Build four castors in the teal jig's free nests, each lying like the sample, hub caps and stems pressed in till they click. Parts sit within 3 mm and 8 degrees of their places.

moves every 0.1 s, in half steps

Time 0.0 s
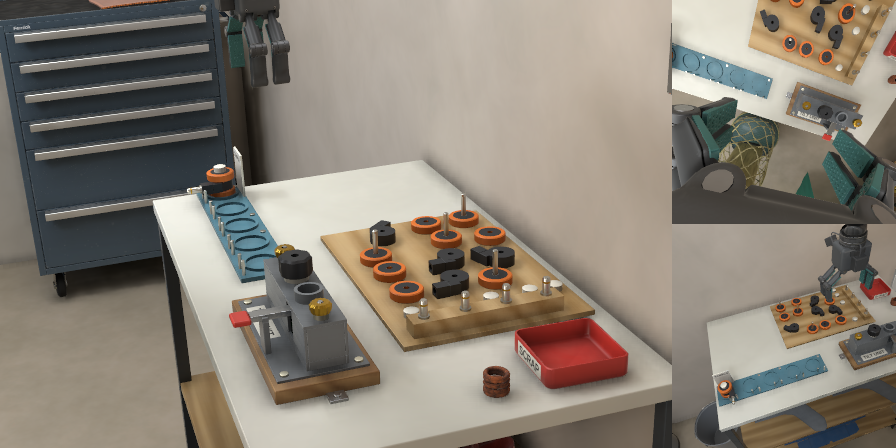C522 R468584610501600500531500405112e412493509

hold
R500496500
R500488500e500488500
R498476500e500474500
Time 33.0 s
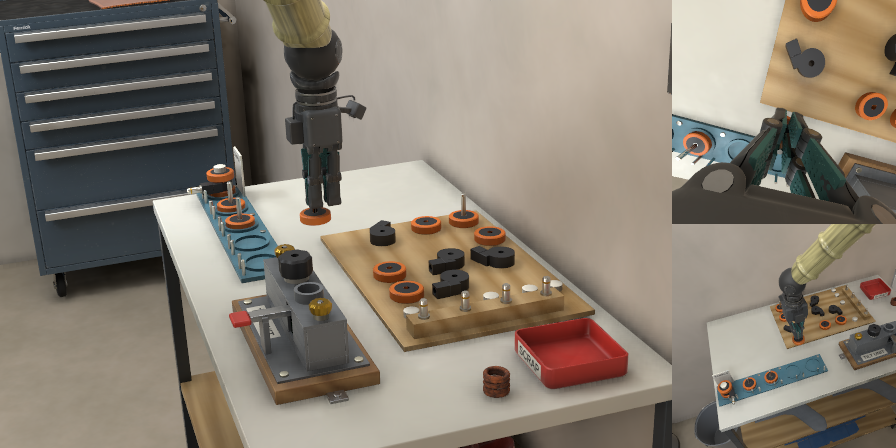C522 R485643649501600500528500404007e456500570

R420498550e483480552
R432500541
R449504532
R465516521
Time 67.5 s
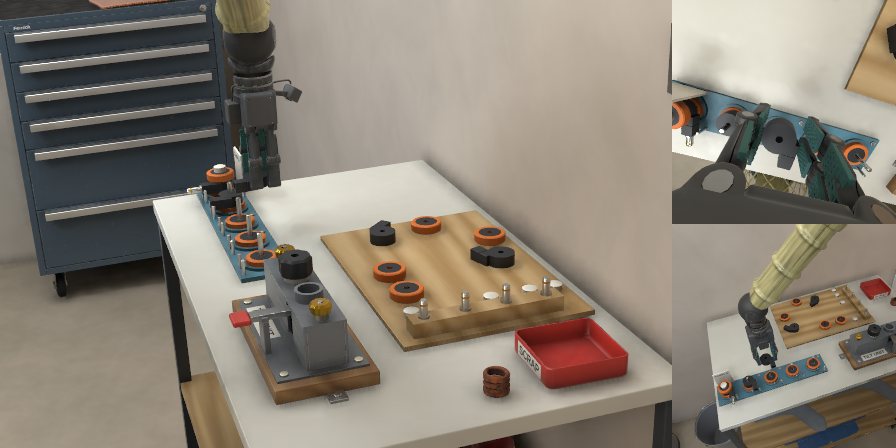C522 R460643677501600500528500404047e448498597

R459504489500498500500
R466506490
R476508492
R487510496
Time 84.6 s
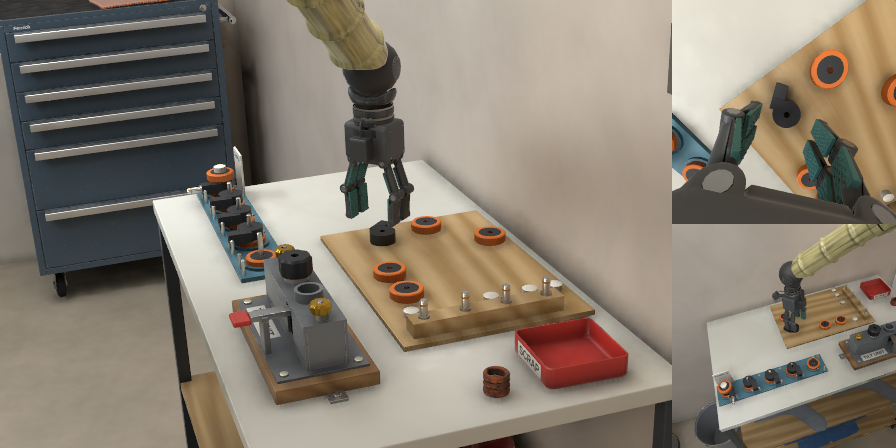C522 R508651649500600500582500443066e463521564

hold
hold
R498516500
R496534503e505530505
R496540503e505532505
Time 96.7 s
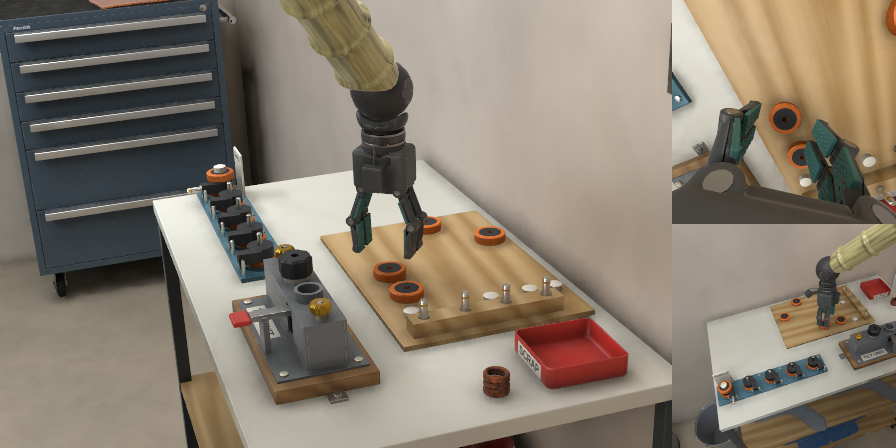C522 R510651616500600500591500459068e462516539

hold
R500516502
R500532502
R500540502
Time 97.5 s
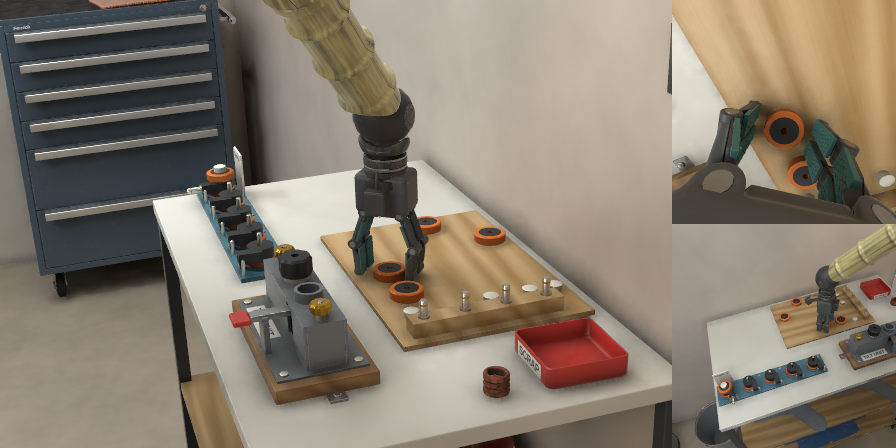C522 R511660616500600500591500459068e463522542

hold
hold
R500500500500500500460
R500498500500500500460
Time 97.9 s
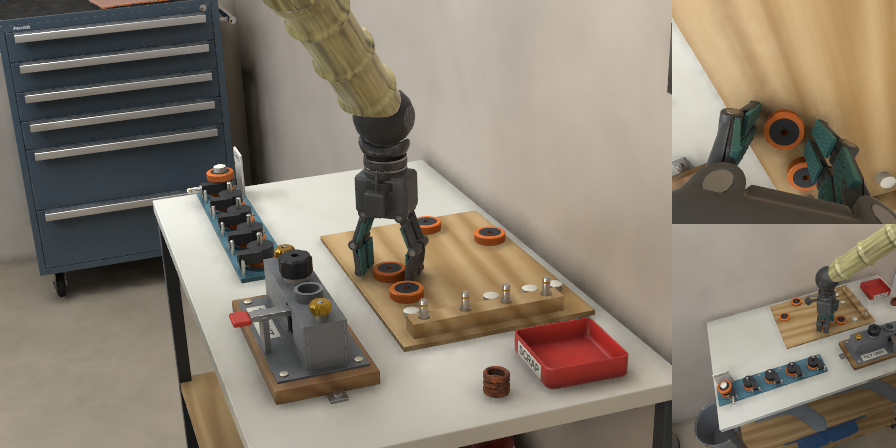C522 R511661617500600500591500459062e463522542

R500498500500500500460
R500500500500500500460
R498500500500500500490
R498500500500500500490e501506494
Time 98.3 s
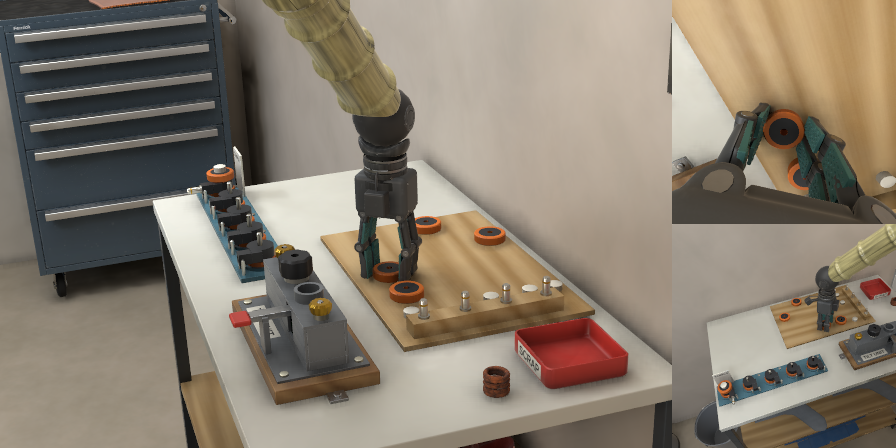C522 R511660617500600500591500459047e463522542

R500500500500500500490
hold
hold
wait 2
R498480502
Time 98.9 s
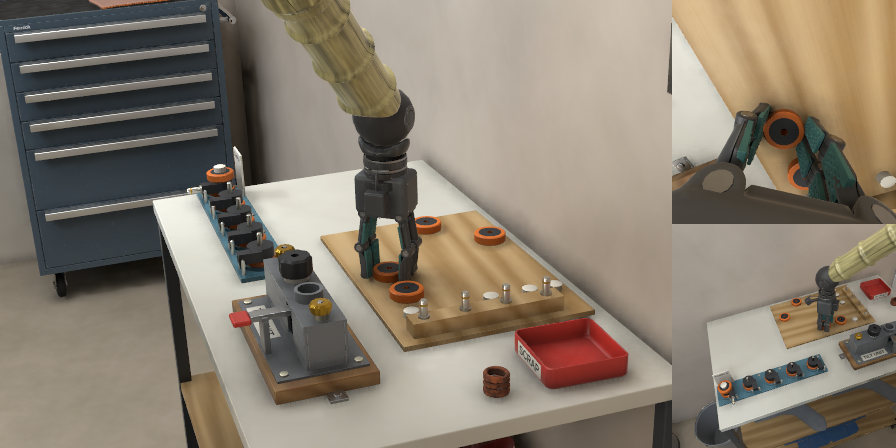C522 R511661617500600500591500459047e463523541

R497464507
R487464519500504500500
R476474533500510500500
R463480554500516500500e497476537
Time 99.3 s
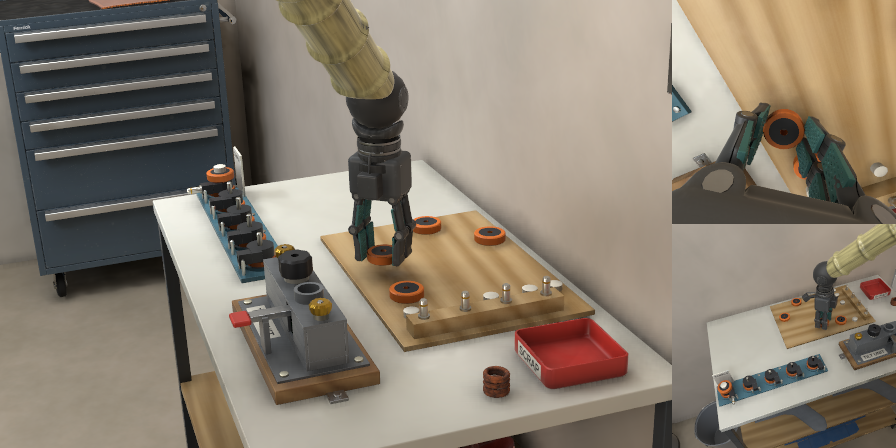C522 R508654620500600500590500456047e462517543

R452484570498522500500e497480551
R444484582498524500500
R439480589500526500500
R437480589500528502500
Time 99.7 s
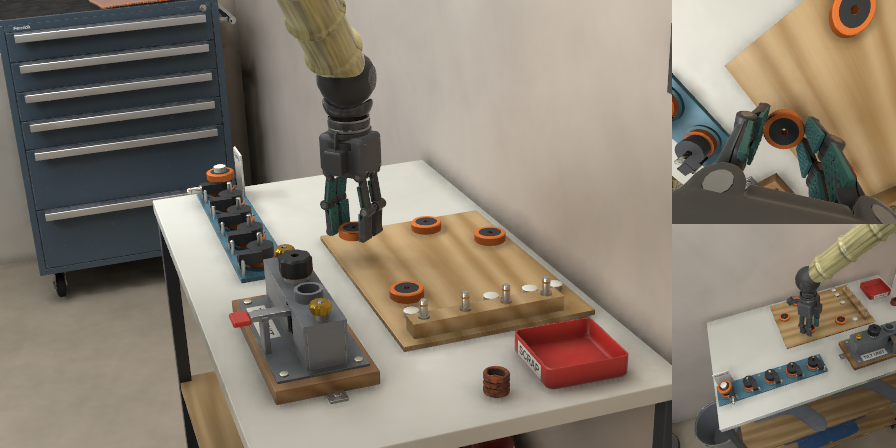C522 R497650637500600499580499440047e461511557

R435482589500528502500e486476576
R439482589500526500500e485482572
R439482589500526500500e482480575
R437480589500528500500e478480579
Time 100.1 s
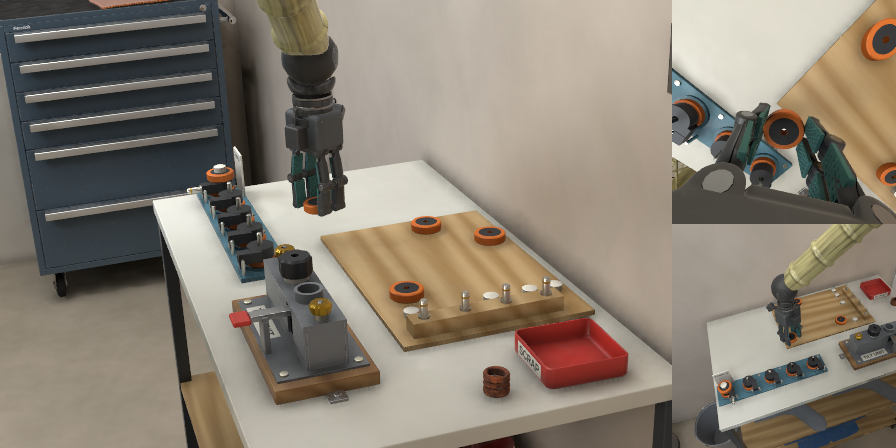C522 R483646657500600499566500425047e458506574

R437480589500526500500
R439480589502526500500
R439482589502528500500e470484577
R439482589500528500500e468490577
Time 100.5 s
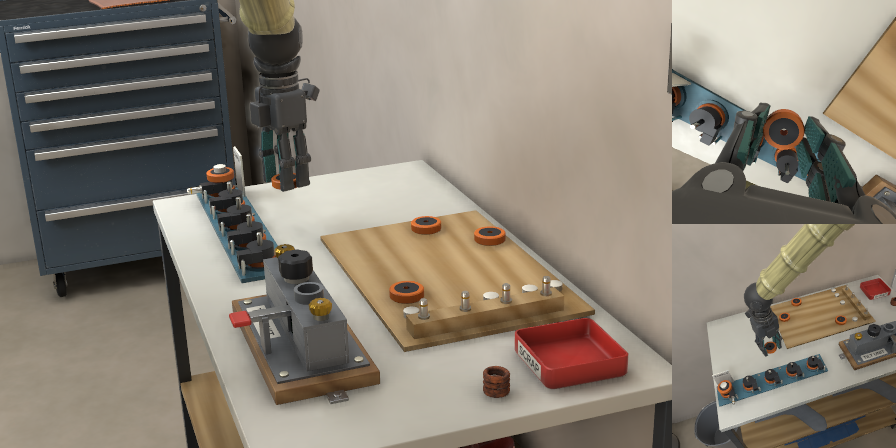C522 R470642676500600500549500413047e452502592

R439482589500526500500e465490576
R444482582500524500500
R452488568500520502500
R465500549502516502500
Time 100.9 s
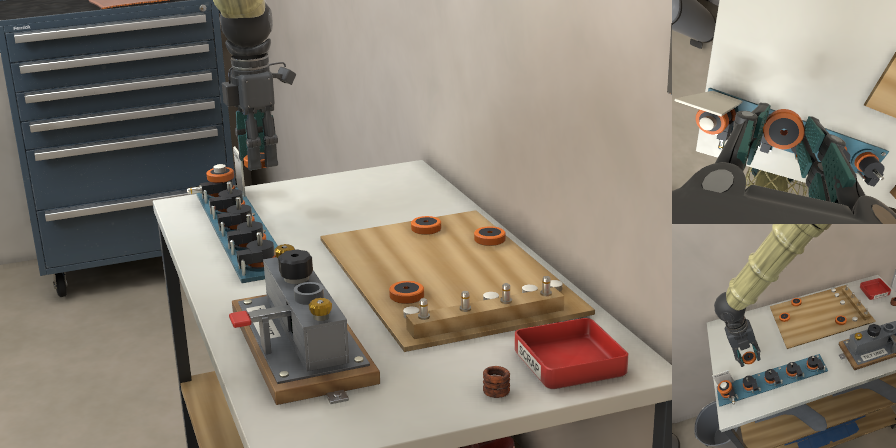C522 R458639694500600499532499405047e444500608

R477514531502510500500
R490518514
R497514505
R500508502
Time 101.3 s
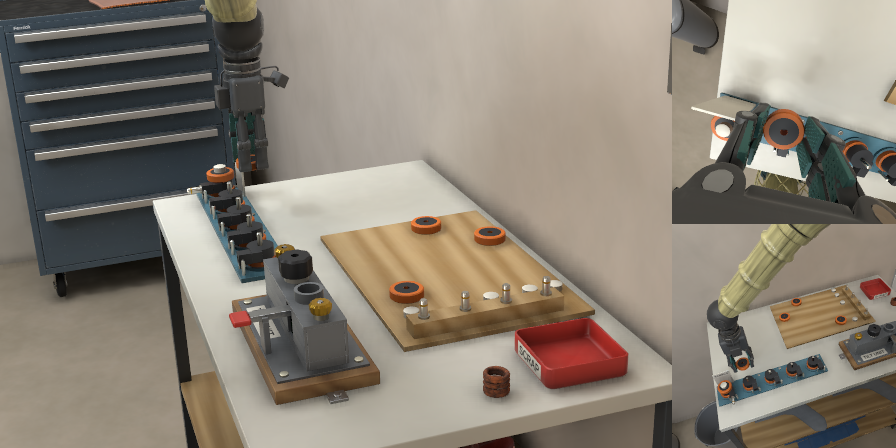C522 R455642699500600500527500404047e442502613

R500504500
hold
hold
R500500500
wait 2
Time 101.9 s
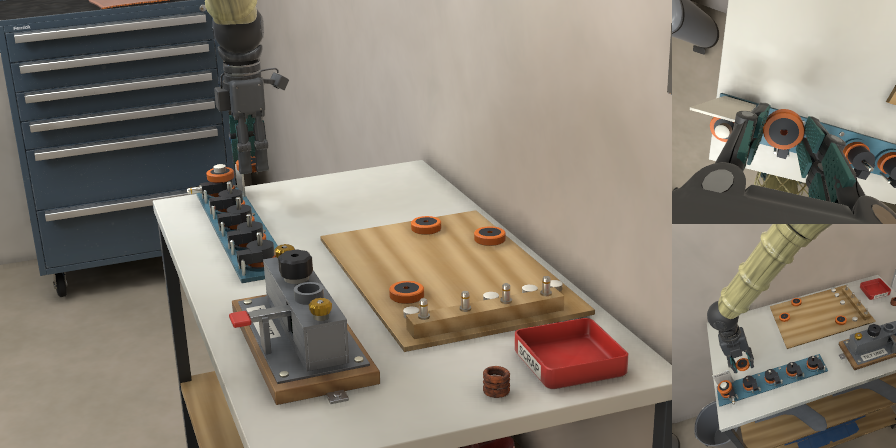C522 R455643699500600500528500404047e442502613

R482502493e498496500
R463506489e493488503
R457506486500502500500e489484508
R461506487e489486508
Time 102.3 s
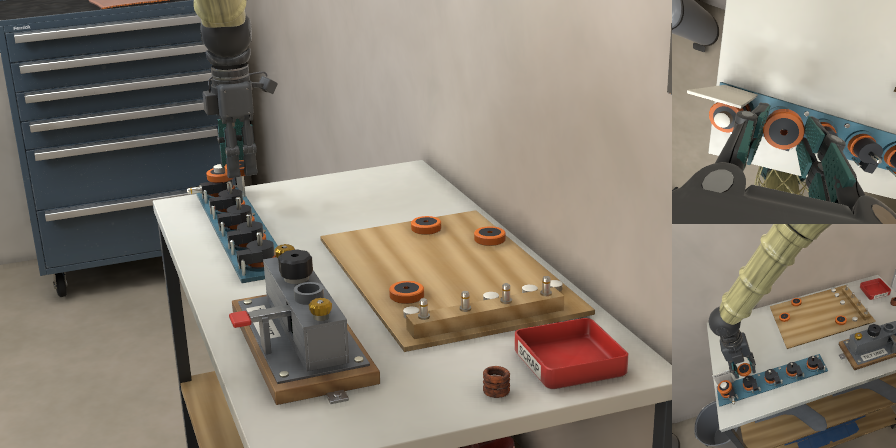C522 R449644697500600500527500404047e441500614

R476510492e493496507
R489514496e497504507
R496516499e501510506
R498516500e503512504
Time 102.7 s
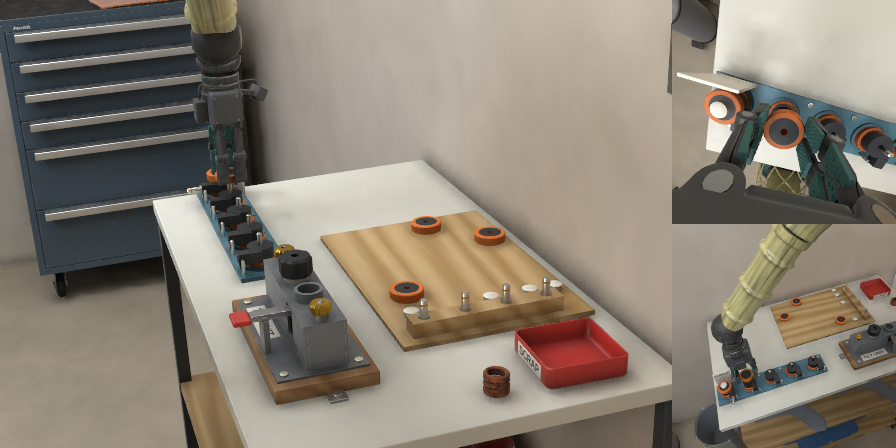C522 R446647695500600500527500404047e440500616

R498516500e501512506
R498516500e501512506
R498516500
hold
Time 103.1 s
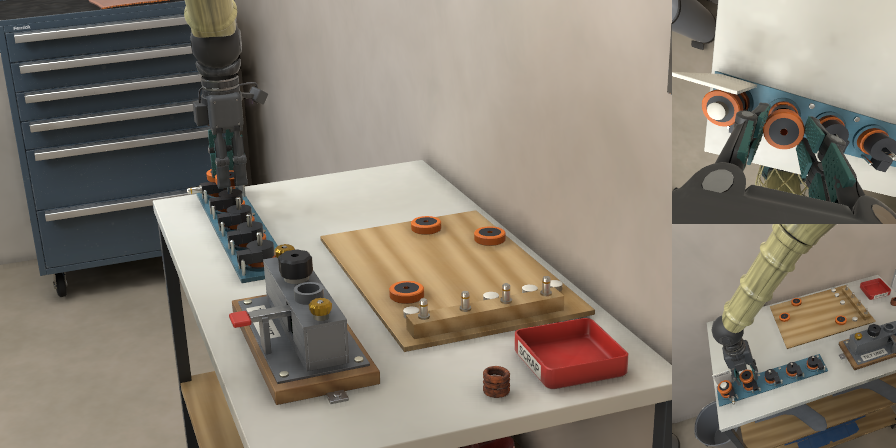C522 R446648696500600500527500404047e440501616

hold
R498500500
R500484500
R509474502
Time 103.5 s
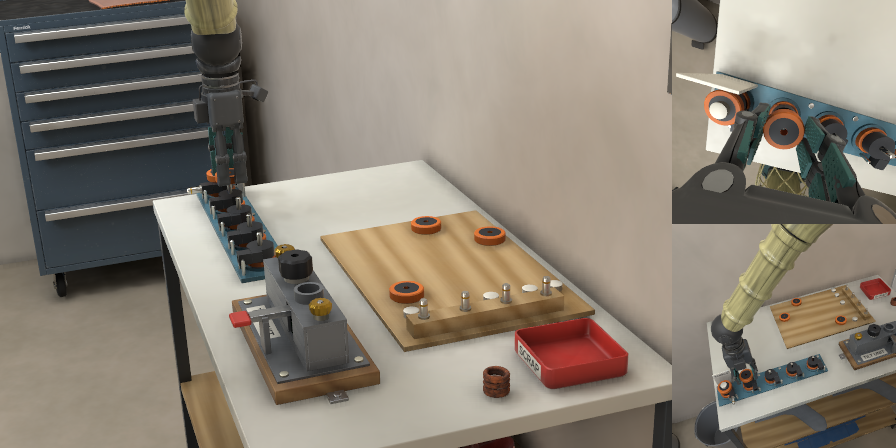C522 R446646696500600500527500404047e440500616

R517476505
R532486508
R543494512e516520489
R534498510e514518489
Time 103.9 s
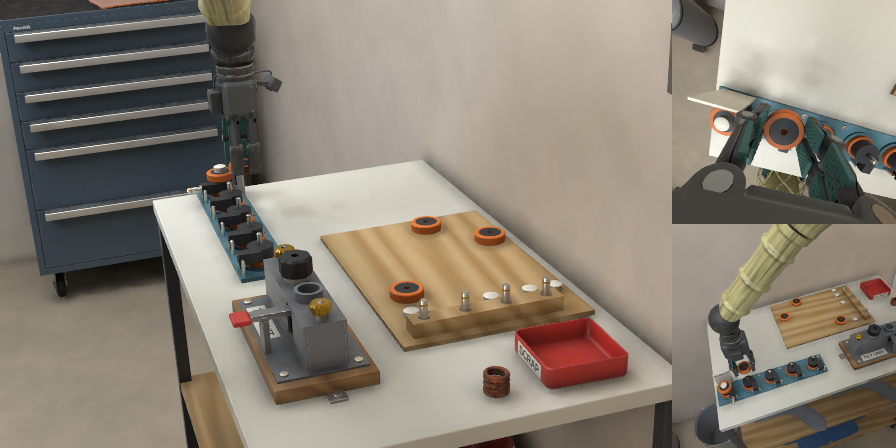C522 R453643698499600500527500404047e442501613

R520500506
R509498502
hold
R502500502
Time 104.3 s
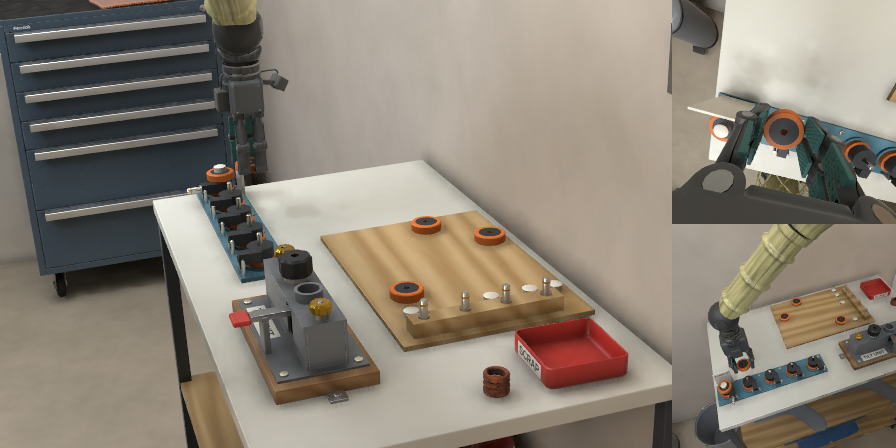C522 R455643698500600500527500404047e443503613

R502500502
hold
hold
hold
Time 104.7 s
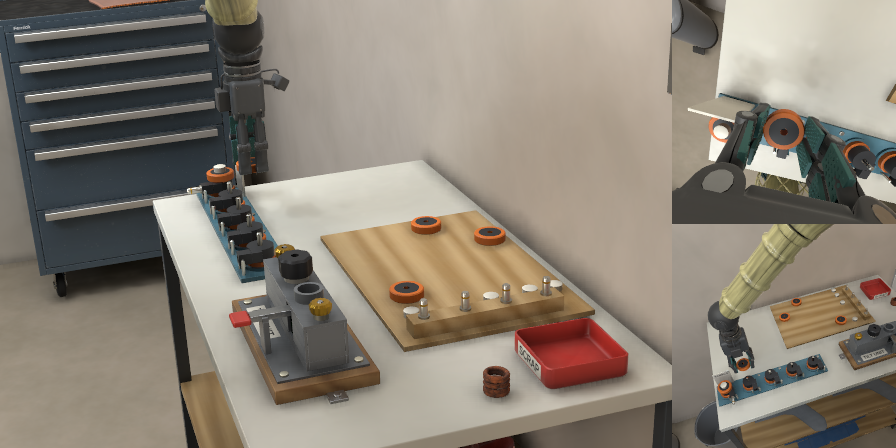C522 R455643698500600500527500404047e443503613

R483502495
R466504490
R457504488500500498500
R461504489e488486510
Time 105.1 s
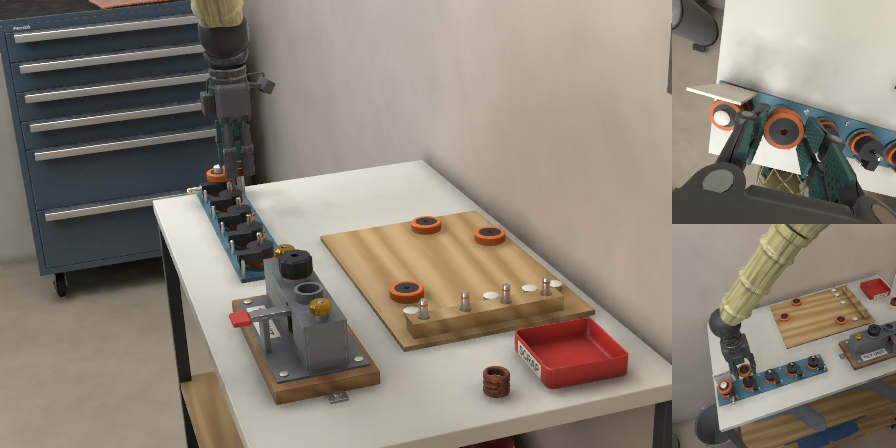C522 R448644696501600500527500404047e440499615

R474510493
R489514498
R498516498
R498514500
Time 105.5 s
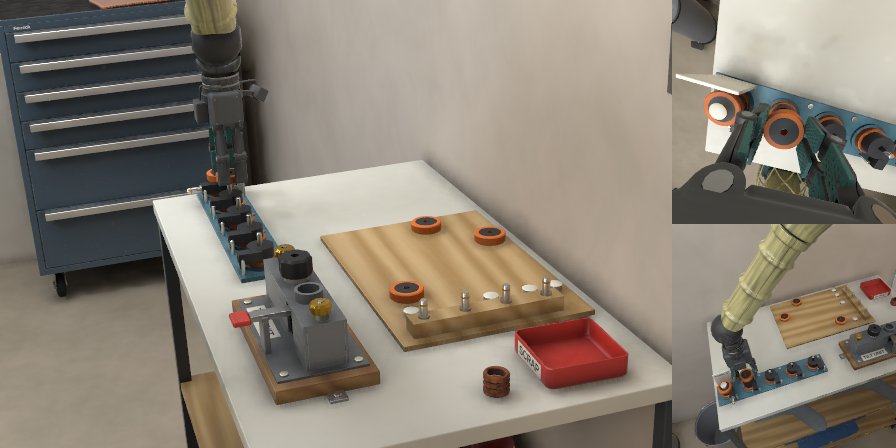C522 R446647696500600500527500404047e439500616

R498516500
R498516500
R500514500
hold
hold
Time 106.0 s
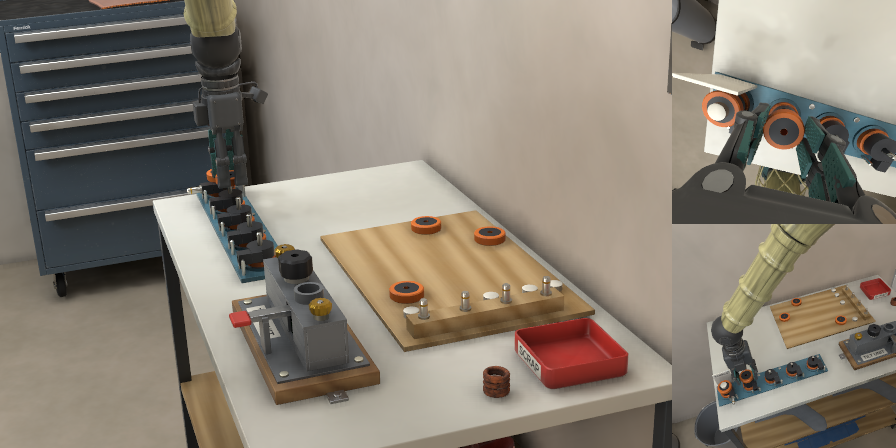C522 R446648696500600500527500404047e439501617

R500510500
R500506500
R498506500
R498506498
R500506498
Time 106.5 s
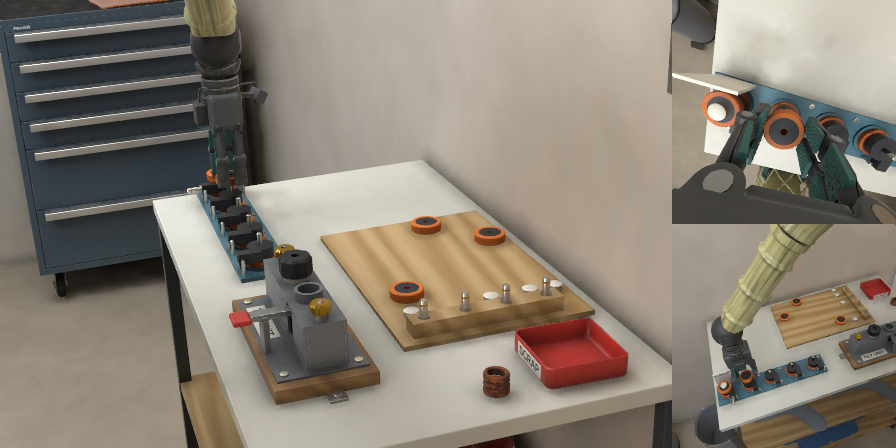C522 R446648696501600500527500404047e439501617

R502506498
hold
R502506502
hold
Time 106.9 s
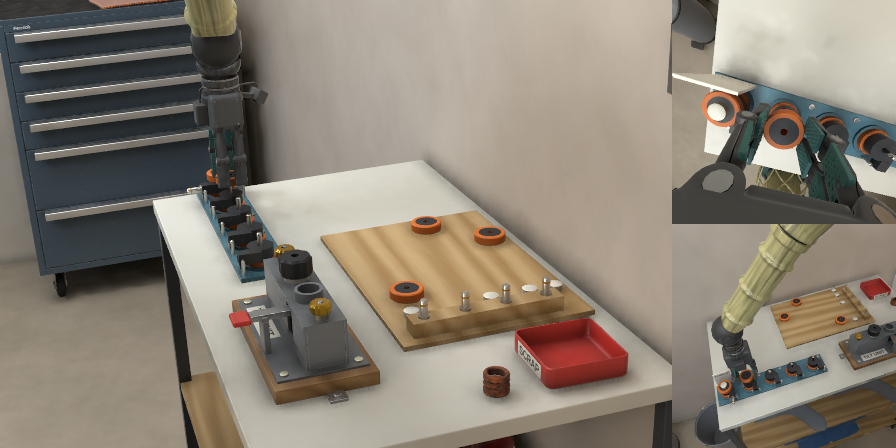C522 R446648696500600500527500404047e439501617

R498506502
R496506503
R496506501
R495506497
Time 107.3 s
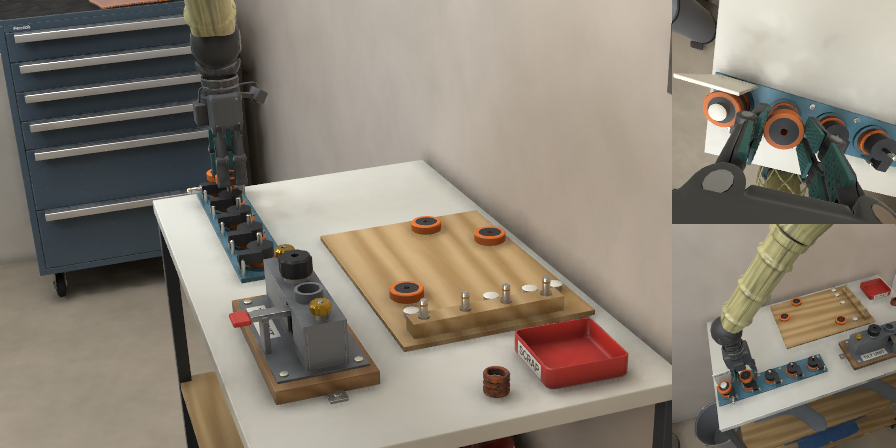C522 R446648696501600500527500404047e439501617

R497506494
R499506494
R504500497
R506498499
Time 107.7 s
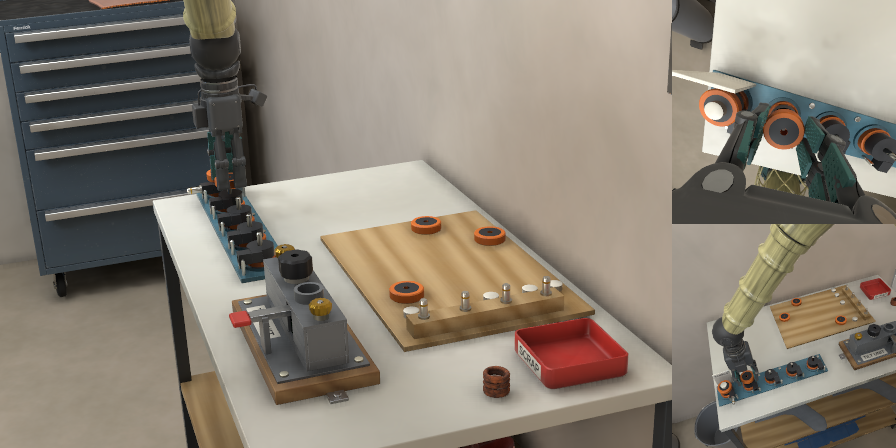C522 R445649695500600500527500404047e439501617

R504500501
R503500504
R503500504
R501500504
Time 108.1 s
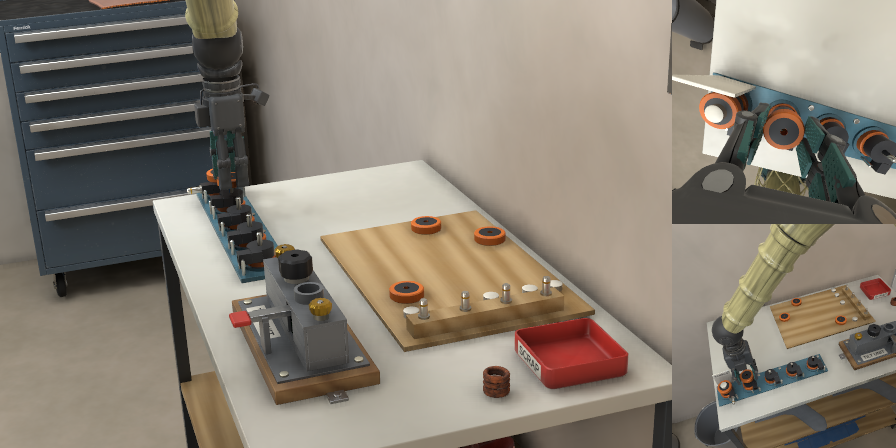C522 R446649696500600500527500404047e439501617

R499500504
R497500505
R496500503e502502500
R496500501e502500498
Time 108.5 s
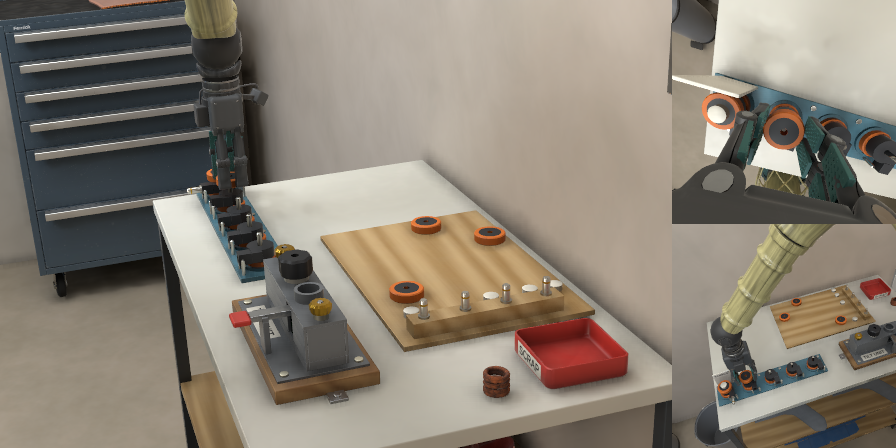C522 R446649696501600500527500404047e439502617

R495498497e500498498
R499498496e501498496
hold
R502500498
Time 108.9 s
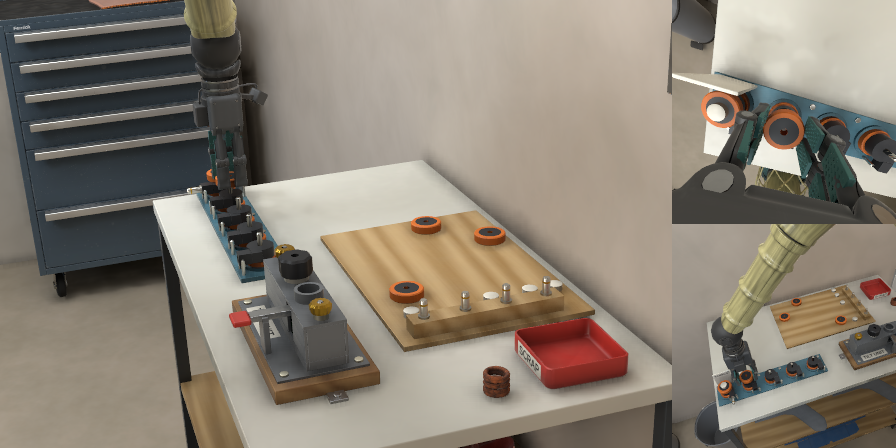C522 R446648696501600500527500404047e440501617

hold
hold
hold
R500504500
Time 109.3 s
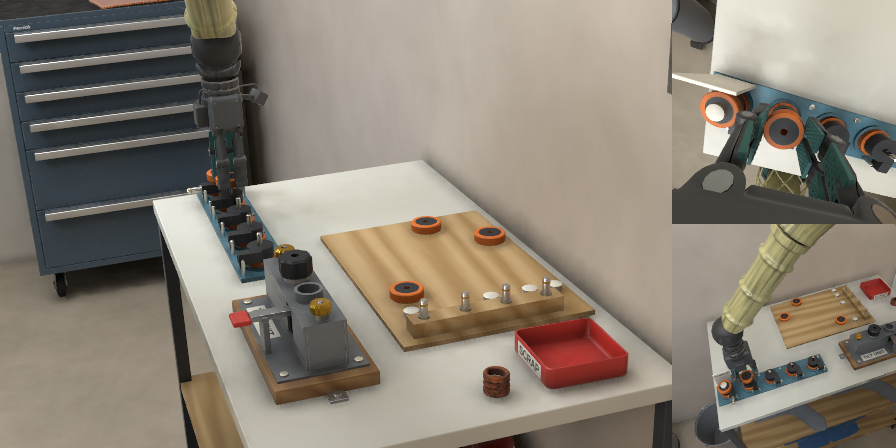C522 R446649696500600500527500404047e440501617

R500508500
hold
R500502500
hold
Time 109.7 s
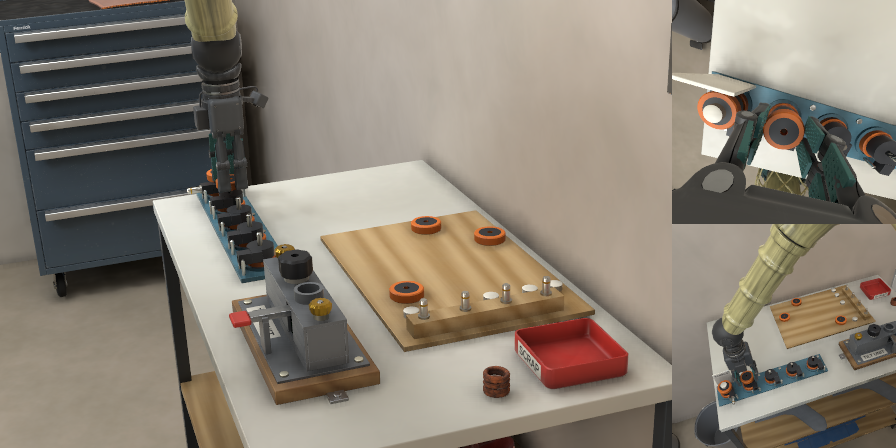C522 R446650696500600500527500404047e440502617

hold
R500508500
R500516500
R500518500
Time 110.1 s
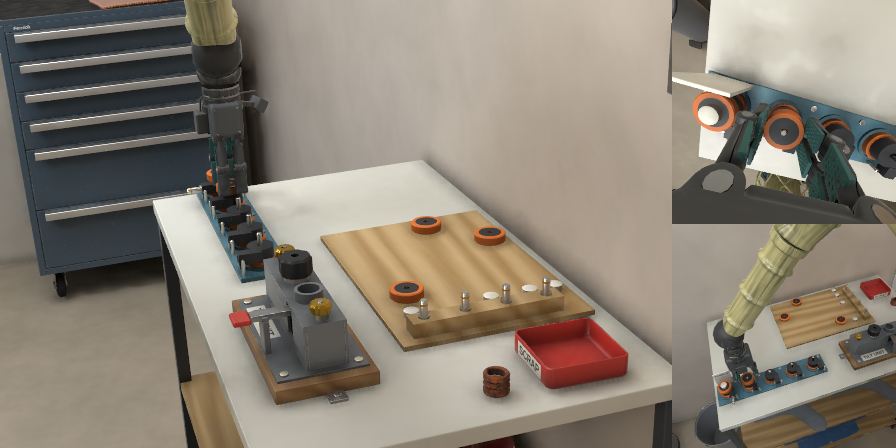C522 R446652696500600500527500404047e440503618

R500512500
hold
hold
R502502500500500500513
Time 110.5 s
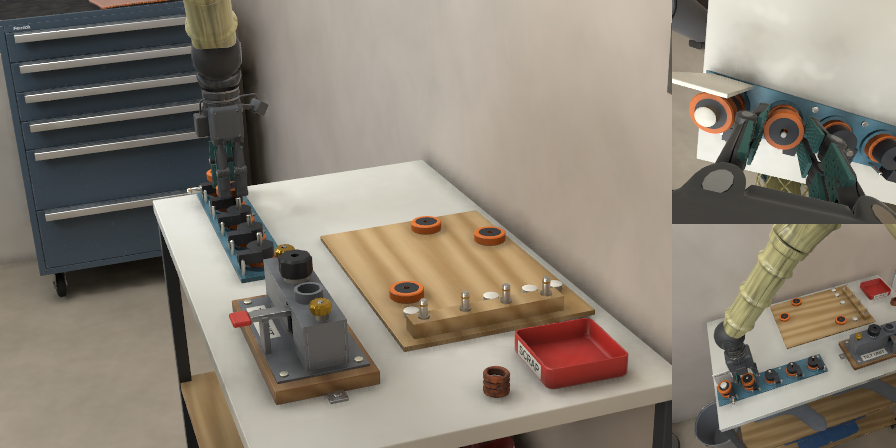C522 R445653696501600500527500404048e440504618

hold
hold
hold
hold
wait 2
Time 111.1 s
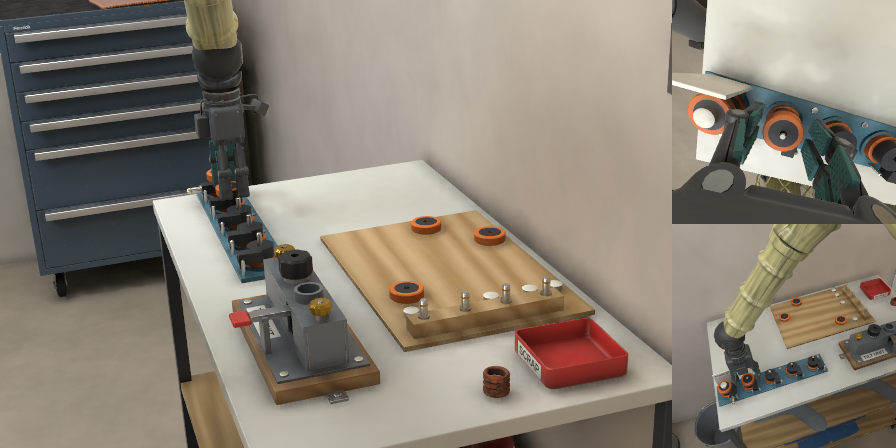C522 R446653696500600500527500404060e440504618

R500482500
R504466499500500500508
R517466493
R530480486e515496473
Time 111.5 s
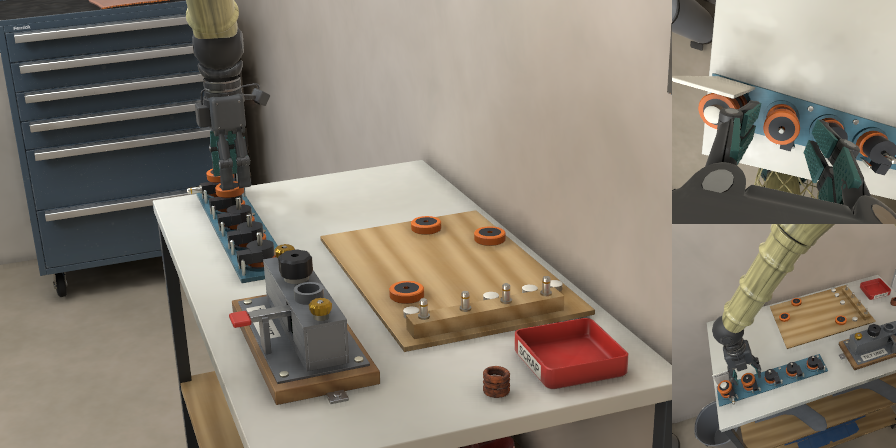C522 R447648695501600500527500404068e440501616

R549494479e526508463
R566500473e529516460
R583500466e532520455
R592500460e535524449
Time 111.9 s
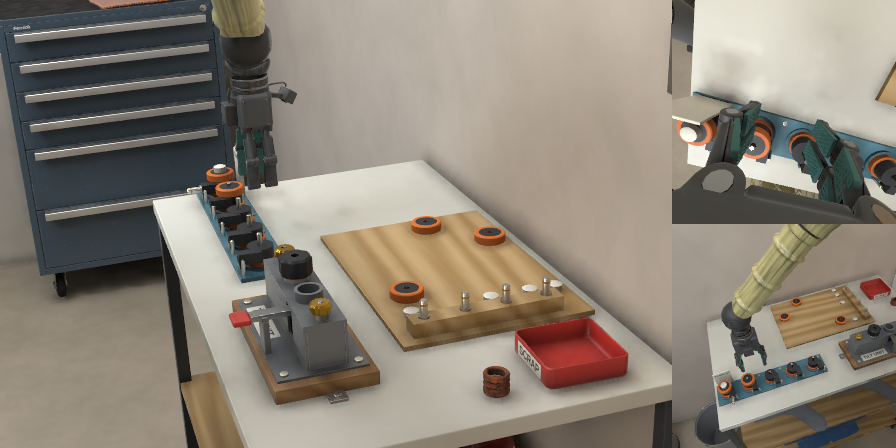C522 R461647689500600500527500404068e446504607

R596500459e535526447
R594502460e532528451
R596500459e528528454
R595502462e525530459
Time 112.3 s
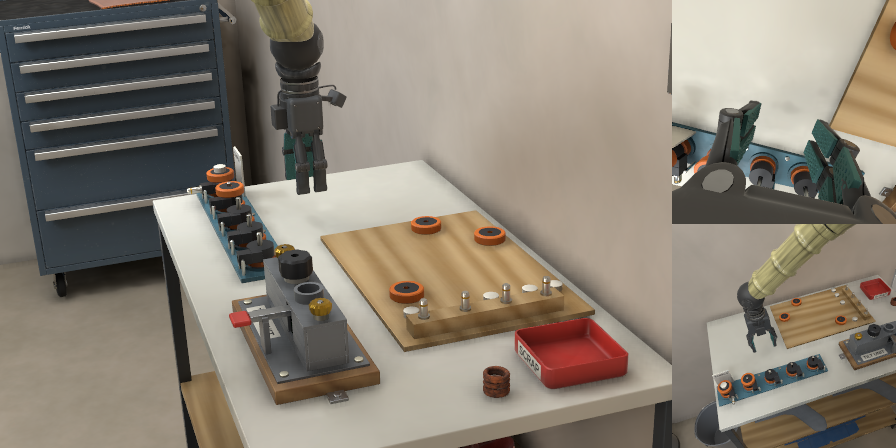C522 R482647680500600500527500404068e453510596

R595500462e523532461
R596500459e522534463
R596500459e519534470
R596502459e516536468
